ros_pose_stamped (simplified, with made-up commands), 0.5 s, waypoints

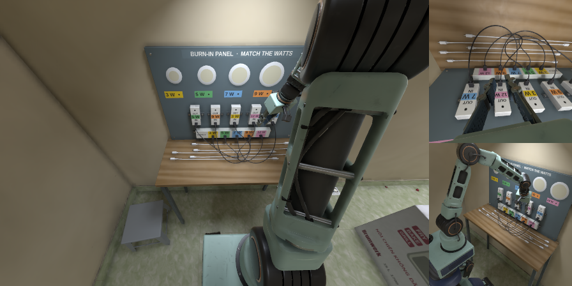R 559 -119 241, 37 12 -92, -31 95 0, 26. Base. Camera 0 133 683, 69 -1 -72, -2 -100 0
pose: {position: {x: 0.5594, y: -0.1190, z: 0.2412}, orientation: {x: -0.153, y: 0.968, z: 0.031, w: 0.198}}
gripper: {position: 0.0260}
base: {forward: 0.0000, left: 0.0000, turn_left: 0.000}

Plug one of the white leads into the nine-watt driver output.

pose: {position: {x: 0.4954, y: 0.0221, z: 0.2252}, orientation: {x: -0.350, y: 0.915, z: 0.071, w: 0.186}}
gripper: {position: 0.0291}
